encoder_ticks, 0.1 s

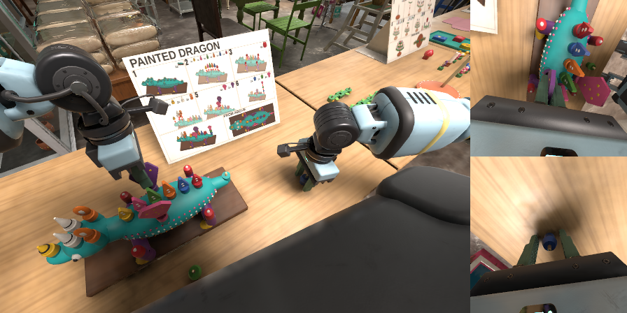R joints 106 73 -93 133 76 -81 -19, 364 -311 16, 0 0 -100, 98 -18 0, 42. L joints 136 24 -103 103 -67 82 -9, 444 68 144, -17 -2 -99, -98 -11 17, 5. Torso joints 361. Base. Camera 197 -29 474, 56 -24 -80, -39 -92 0
3256,2878,993,3559,2913,1125,1835,42,3601,2319,871,3215,1284,2979,1943,5,361,0,0,2048

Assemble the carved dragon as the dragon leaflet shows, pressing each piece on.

3257,2878,994,3558,2914,1124,1833,2,3593,2319,864,3220,1272,2967,1946,0,360,0,0,2048
